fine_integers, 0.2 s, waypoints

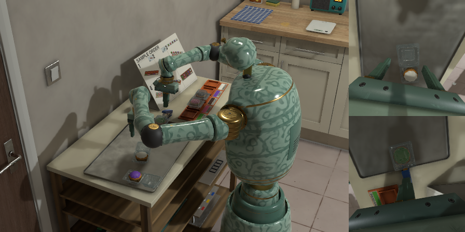R 535 -49 89, -1 15 -99, 100 6 0, 0. L 500 249 89, 0 -1 -100, -100 -6 0, 84. Base. Camera -430 1733 1275, 39 -76 -53, -89 -45 -1
53545,-4929,8897,-20701,-22008,-1571,0,50019,24879,8947,22776,-21554,174,8367,0,0,0

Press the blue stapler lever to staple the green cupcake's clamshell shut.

53516,-4966,7037,-20700,-22003,-1565,35,50023,24867,8929,22782,-21548,166,8367,-2,-6,0
